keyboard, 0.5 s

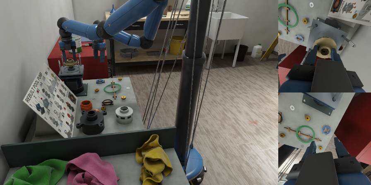R -272 530 1368, -8 100 -1, -69 -5 72, 63. L -436 496 1259, 0 100 0, -94 0 -34, 47. Base. Camera 724, 1 50 86, 100 -1 0

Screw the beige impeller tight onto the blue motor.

L> s1 q20
